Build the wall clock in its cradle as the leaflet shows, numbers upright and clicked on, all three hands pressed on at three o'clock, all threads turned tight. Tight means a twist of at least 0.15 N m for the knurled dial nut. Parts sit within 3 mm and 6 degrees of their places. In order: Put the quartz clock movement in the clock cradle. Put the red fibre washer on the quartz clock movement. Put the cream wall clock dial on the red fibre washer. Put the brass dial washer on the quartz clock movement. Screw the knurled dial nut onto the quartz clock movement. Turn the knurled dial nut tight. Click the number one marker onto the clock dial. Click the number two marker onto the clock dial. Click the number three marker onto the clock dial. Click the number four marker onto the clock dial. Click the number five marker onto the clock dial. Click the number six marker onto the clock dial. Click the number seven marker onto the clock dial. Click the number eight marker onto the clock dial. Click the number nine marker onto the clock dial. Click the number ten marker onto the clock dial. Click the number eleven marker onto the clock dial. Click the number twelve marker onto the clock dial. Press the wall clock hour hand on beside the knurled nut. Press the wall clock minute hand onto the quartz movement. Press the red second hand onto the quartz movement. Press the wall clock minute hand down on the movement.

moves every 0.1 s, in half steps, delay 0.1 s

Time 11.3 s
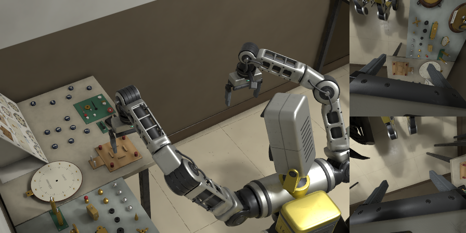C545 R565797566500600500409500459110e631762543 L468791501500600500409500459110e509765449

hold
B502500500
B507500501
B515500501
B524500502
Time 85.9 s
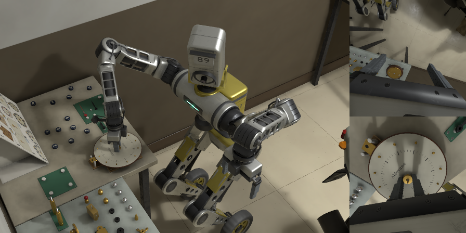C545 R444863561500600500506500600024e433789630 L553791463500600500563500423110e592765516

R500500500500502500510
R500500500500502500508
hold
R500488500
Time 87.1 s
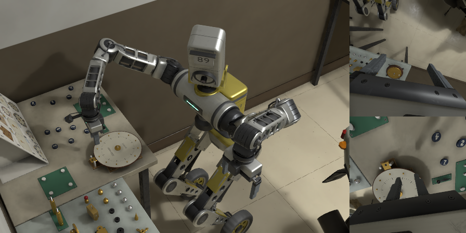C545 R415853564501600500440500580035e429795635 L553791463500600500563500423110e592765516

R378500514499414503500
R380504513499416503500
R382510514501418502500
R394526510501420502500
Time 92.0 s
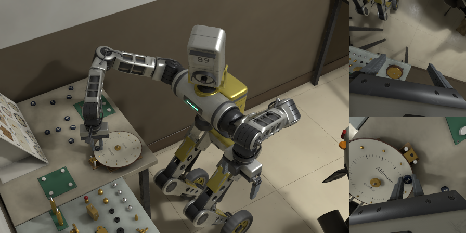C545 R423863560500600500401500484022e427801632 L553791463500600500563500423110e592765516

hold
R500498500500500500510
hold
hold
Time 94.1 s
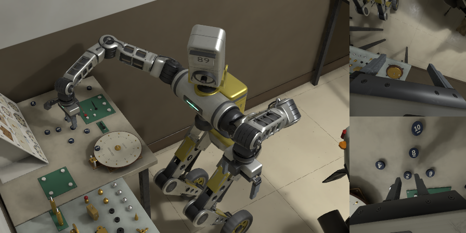C545 R390865597500600500436500577035e428805658 L553791463500600500563500423110e593765516

R499500498
R500502500
R500510500
R500520500
R500526500
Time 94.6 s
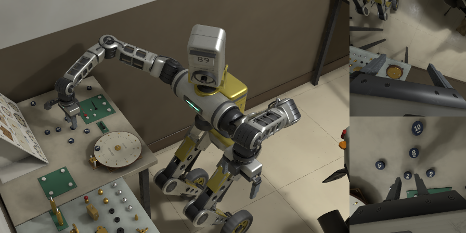C545 R390866597500600500436500577035e428806658 L553791463500600500563500423110e593765516

R500524500
R500514500
R500504500500500500465
R500500500
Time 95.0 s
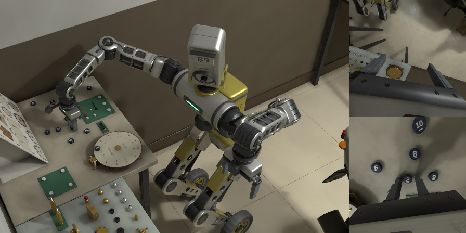C545 R390870597500600500436500577035e427807658 L553791463500600500563500423110e593765516

hold
hold
R500498500
R500484500
R501466497500498500500
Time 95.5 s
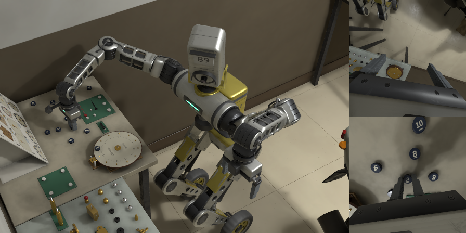C545 R390870597500600500436500577022e427807658 L553791463500600500563500423110e593765516

R515440487500492500500
R535424473500486500500e507464489
R562432454500484500500e506462481
R585456438502484499500e505468471
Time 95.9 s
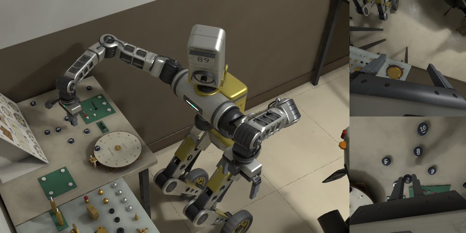C545 R394859594500600500432500573022e428803658 L553791463500600500563500423110e593765516

R596482428502482499500e502476461
R597496425499482498500e500480456
R592510429499482498500
R583520438499484498500
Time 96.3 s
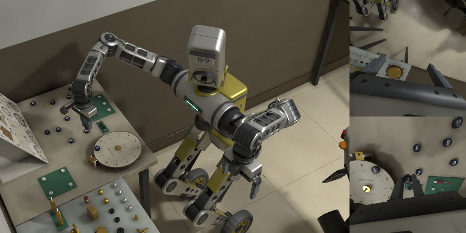C545 R413853580499600501423499564022e429797650 L553791463500600500563500423110e592765516

R554528461499490498500
R524528483
R505520496498498501500
hold
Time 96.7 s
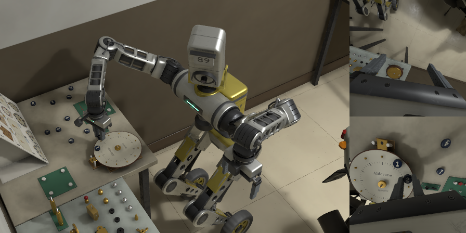C545 R425858571500600501418500558022e428797642 L553791463500600500563500423110e592765516

hold
R498500501
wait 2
R498506501500504500500
R498512501500506500500
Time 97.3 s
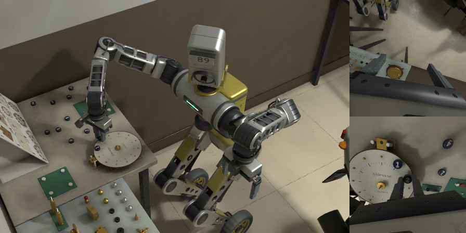C545 R425859571500600500418500557022e428797643 L553791463500600500563500423110e592765516

R500516500
R502518499
R504528499501500497500
R505536496503500495500
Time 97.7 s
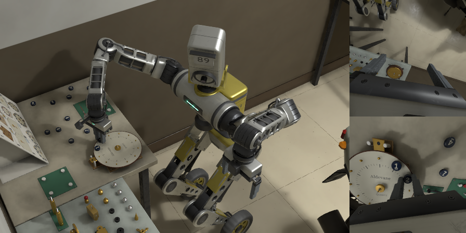C545 R425862571500600500419500559022e428798642 L553791463500600500563500423110e592765516

R505538496
R506532498
R502514499500500500500
R501500502
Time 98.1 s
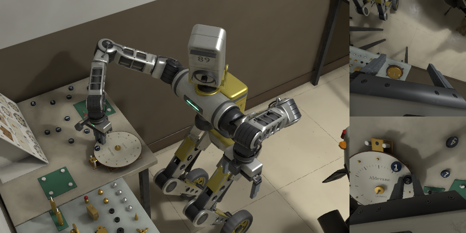C545 R425863571500600500419500559023e427799642 L554790463500600500563500423110e593765516

R501496502500500500500
hold
R500496500
hold
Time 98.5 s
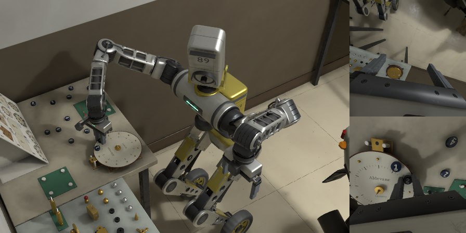C545 R425863571500600500419500559022e427799642 L553791463500600500563500423110e592765516

R500498500500500500510
hold
hold
hold
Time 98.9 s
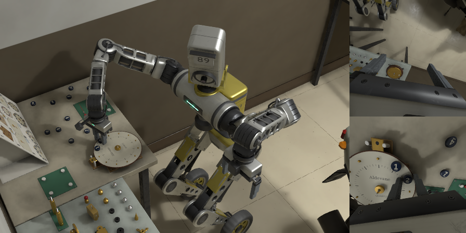C545 R425863571500600500420500559032e427799642 L553791463500600500563500423110e592765516

R500498500
R498484501500498500500e504488501
R494468506500496500500
R468460532500484500500
R440462560500474500503
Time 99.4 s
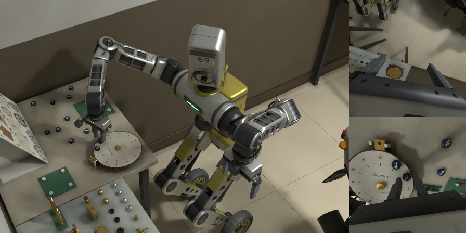C545 R424858572500600500418500557032e428797643 L553791463500600500563500423110e592765516

R420474582500468500500
R412488591500464500500
R409498594500462500500e508522561
R407502594502462499500e509520552
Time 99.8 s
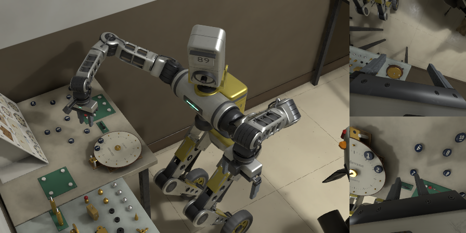C545 R407853589500600500407500535035e429801656 L553791463500600500563500423110e592765516

R407500593500462500500e508520542
R407502594501464502500e507516534
R409500594501464502500e503516522
R409500592503462501500e498516507
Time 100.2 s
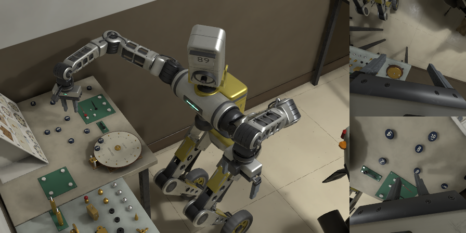C545 R387854609500600499400500510035e430805666 L553791463500600500563500423110e592765516

R409504592502462499500e496510495
R410510591500462500500
R418526582501464502500
R430546568501466502500
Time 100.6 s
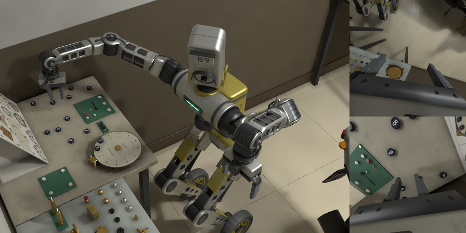C545 R366856631501600500402501480035e429808664 L553791463500600500563500423110e593765516

R456550540501476502500
R481542513501488502500
R496524499501494502500
hold
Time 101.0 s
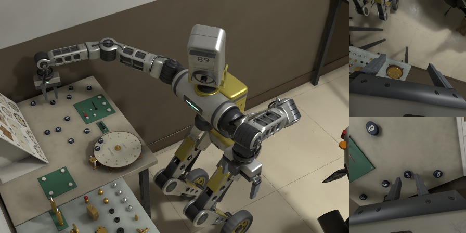C545 R360864636500600500405500469035e427812662 L553791463500600500563500423110e593765516

hold
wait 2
R500512500500502500500
R500522500
R500526500
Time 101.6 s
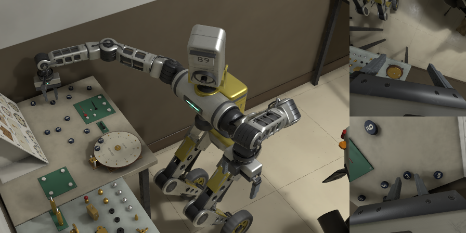C545 R360866636500600500405500468035e427812662 L553791463500600500563500423110e593765516

R502522499
R502516499
R500506500500500500465
hold
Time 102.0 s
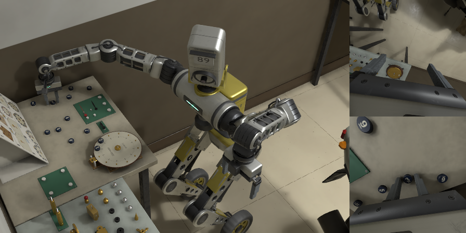C545 R360870636500600500405500469035e427814663 L553791463500600500563500423110e593765516

hold
hold
R500496500
R500482500500504500500
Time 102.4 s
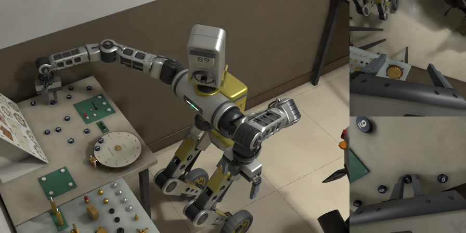C545 R360870636500600500405500469022e427814662 L553791463500600500563500423110e593765516

R503462497500510500500
R521436482500528500500
R545420464500548500500
R571434442500560500500e522468535
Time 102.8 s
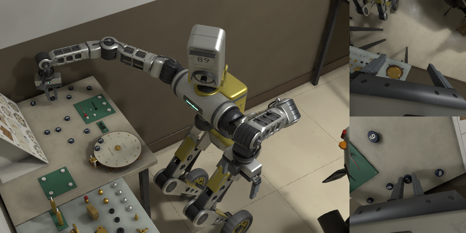C545 R363860634500600500401500483022e428811663 L553791463500600500563500423110e593765516

R592462427500564500500
R602486419499564498500
R605496416499566498500
R605502416499566498500
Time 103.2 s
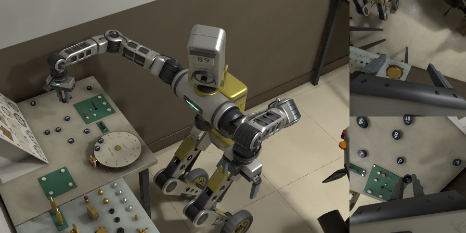C545 R385853616499600500406499535022e432807671 L553791463500600500563500423110e592765516

R606502414499566498500e498486488
R606500414499566498500e496476476
R606500414499566498500e495470466
R604502414497566499500
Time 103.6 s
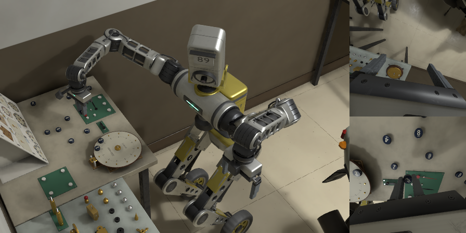C545 R405853601499600501428499570022e432804668 L553791463500600500563500423110e593765516

R604504414499566498500
R601510418499564498500
R591518425499558498500e495470434
R562530452499540498500e497482453
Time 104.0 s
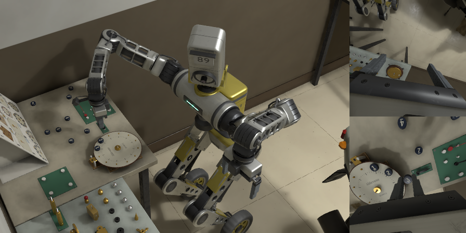C545 R429854582499600501472499596022e430796654 L553791463500600500563500423110e592765516

R530534477499522498500
R508522493497510499500
R501508497
hold
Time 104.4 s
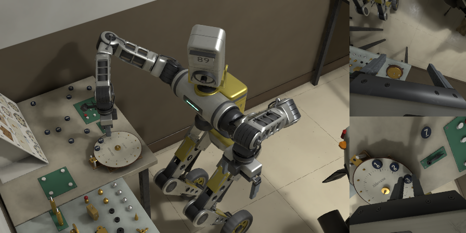C545 R433859579500600500482500598022e429795650 L553791463500600500563500423110e593765516

hold
R497506499
R497512499500498500500
R498516501
R500516500
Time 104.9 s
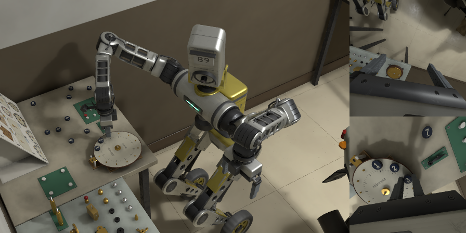C545 R432860579500600500482500598022e429796650 L553791463500600500563500423110e593765516

R503526497502500499500
R507534496503498497500
R507532496
R507526496499500496500
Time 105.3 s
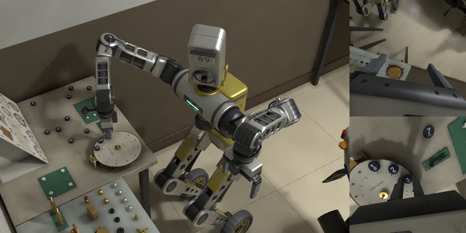C545 R432863579500600501481499598023e429797649 L553790463500600500563500423110e593765516

R503512497499500498500
R500500500500500500500
R500496500
hold
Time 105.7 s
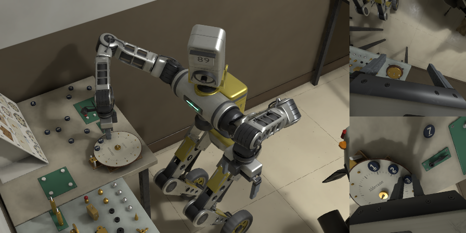C545 R432863579501600501481500598022e429797650 L553791463500600500563500423110e593765516

hold
hold
R500498500498502501510
hold
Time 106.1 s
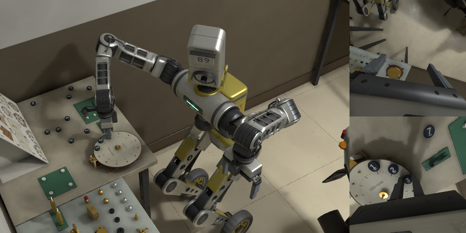C545 R432863579500600501481499598022e429797649 L553791463500600500563500423110e593765516

hold
hold
R500498500
R500486500
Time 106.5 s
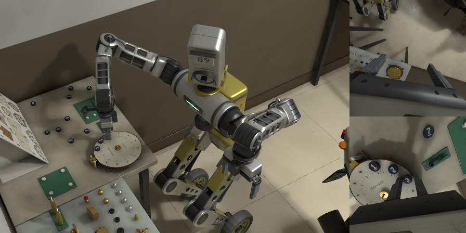C545 R432863579500600500482500598032e429797650 L553791463500600500563500423110e593765516

R494474500
R468464498500506500500
R435460496500512500503
R408470495500516500500e501494489
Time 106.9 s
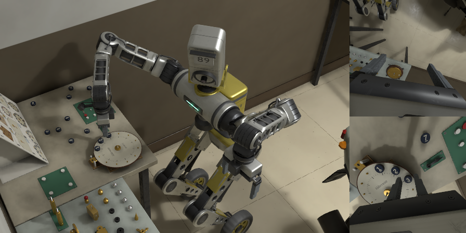C545 R426856578500600500486500599035e429796650 L553791463500600500563500423110e593765516

R393486496500518500500
R385500497500518500500
R387514496501518502500
R404534496501518502500
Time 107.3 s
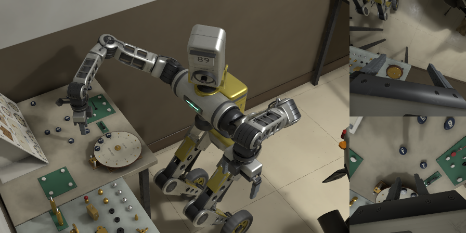C545 R405854577501600500498500600035e428797647 L553791463500600500563500423110e593765516

R425550496501516502500
R455550498501510502500
R483538499
R498520501
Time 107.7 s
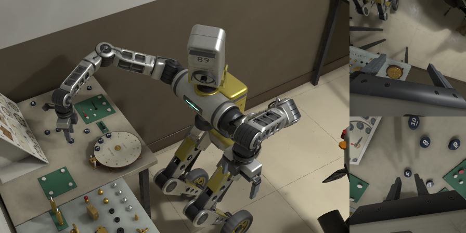C545 R392863577500600500507500600035e426802640 L553791463500600500563500423110e593765516

hold
R500502500
hold
R500502500
R500512500500502500500
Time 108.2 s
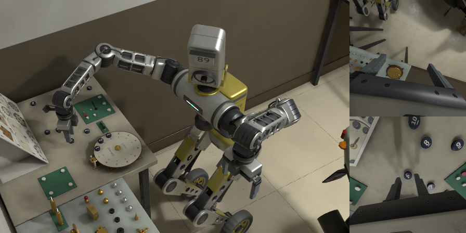C545 R392865577500600500507500600035e426803640 L553791463500600500563500423110e593765516

R500522500
R500526500
R500524500
hold
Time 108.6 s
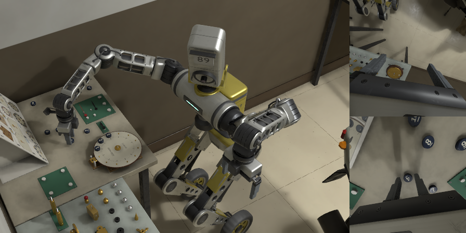C545 R392869577500600500508500600035e425804640 L553791463500600500563500423110e593765516

R500504500500500500465
R502500499
hold
R500500500
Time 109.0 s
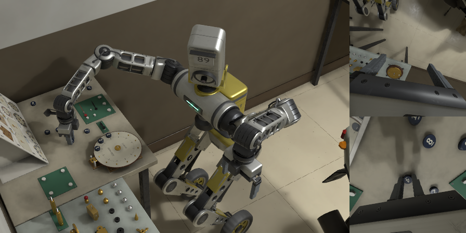C545 R392870577500600500508500600022e425805640 L553791463500600500563500423110e593765516

R500498500
R500486500500496500500
R500472500500488500500
R504458501500460500500
R511452501499428498500e506480506
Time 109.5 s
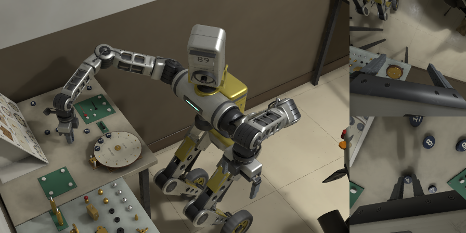C545 R392867577500600500504500600022e426804640 L553791463500600500563500423110e593765516

R524450502500408500500
R539456504500400500500
R548464505500398500500
R554474505500398500500
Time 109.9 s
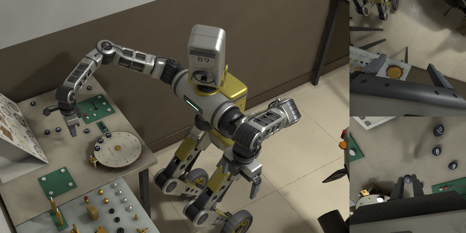C545 R397857577500600500445500584022e427801643 L553791463500600500563500423110e593765516

R559482506502398499500
R561490505502398499500e505496521
R561494507499398498500e504496518
R563498506499398498500
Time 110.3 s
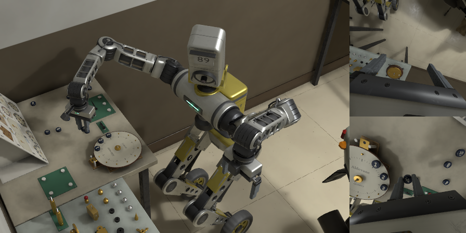C545 R409853578499600500403499524022e427800648 L553791463500600500563500423110e593765516

R563500506499398498500
R561502507502398499500
R561502505502398499500
R561502505500398500500e500504506
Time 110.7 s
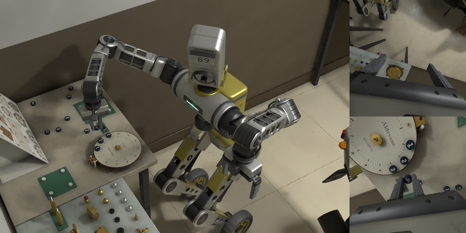C545 R422853580500600500413500450022e428801652 L553791463500600500563500423110e592765516

R563504506499398498500e502500506
R563506506499400498500e499504504
R557512506500404500500e497508499
R548518505500412500500e497508497
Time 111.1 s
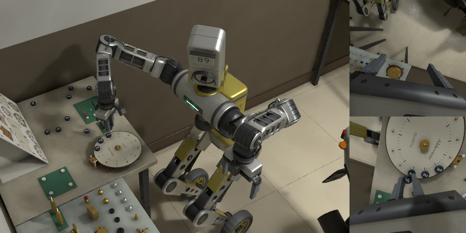C545 R436854581500600500470500404022e428802653 L553791463500600500563500423110e592765516

R530524502501438497500
R513524500501468497500
R504518501500488500500
hold
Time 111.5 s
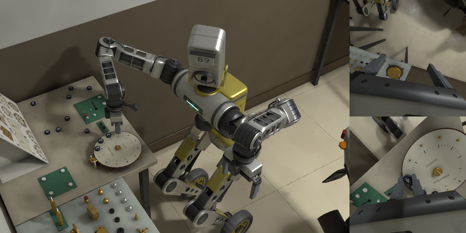C545 R443858582500600500517500401022e427804652 L553791463500600500563500423110e592765516

hold
hold
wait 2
R497512499
R499524498500498500500
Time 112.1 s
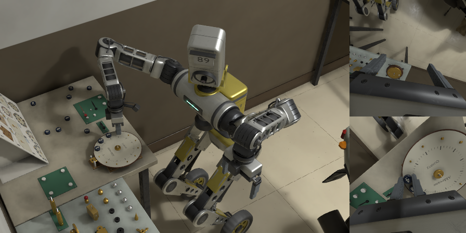C545 R443859582500600500518500402022e427804652 L553791463500600500563500423110e593765516

R504534499501496497500
R506534498
R505530496501500497500
R505526496
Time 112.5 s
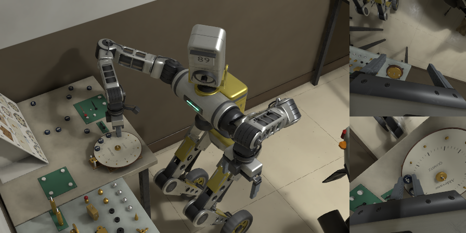C545 R443863582500600500519500402023e426806652 L553790463500600500563500423110e592765516

R502510499499500498500
R500498500500500500500
R500496500
hold
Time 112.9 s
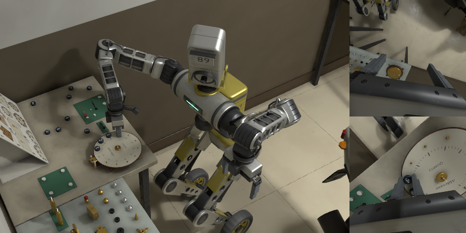C545 R443863582500600500519500402022e426806652 L553791463500600500563500423110e593765516

hold
hold
R499498498498500501510
hold
R500498500
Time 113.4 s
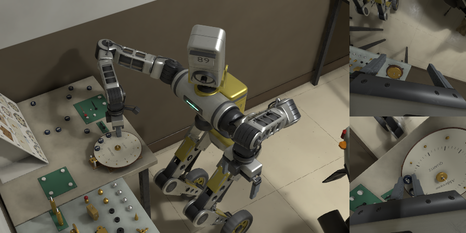C545 R443863582500600500519500402027e426806652 L553791463500600500563500423110e592765516

hold
R499492503
R499476503500504500500
R482462516500512500500
